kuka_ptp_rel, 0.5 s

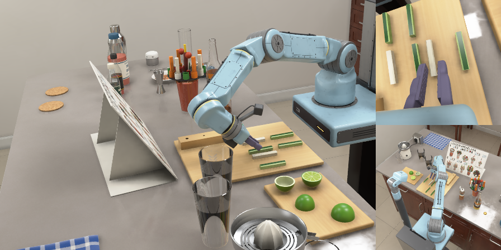R joints -24 66 20 49 -36 129 -6, 513 371 67, -72 3 -69, 5 100 -1, 17. Torso joints 575. Base. Camera 930 1490 714, -18 -89 -43, -97 23 -8

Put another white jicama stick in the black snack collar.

PTP_REL {A1 0.06, A2 0.20, A3 0.12, A4 0.10, A5 0.27, A6 -0.16, A7 -0.18}
GRIP(20.2)
